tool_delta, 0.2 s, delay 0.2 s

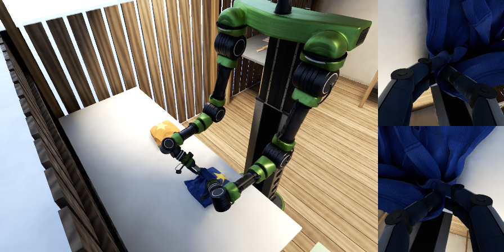R -9 1040 795, 46 88 6, -68 31 67, 0, tips 0 -7 145, 12 4 147, -12 6 147. L 91 1040 666, 18 88 43, -48 -30 83, 0, tips 0 7 146, 12 -5 148, -12 -5 147. Base. Camera 1134, -4 66 75, 100 5 0

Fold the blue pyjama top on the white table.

R523510514504484504500t500525485i500479489m500479489 L522491514496485496500t500473484i500524487m500520489 B500500500
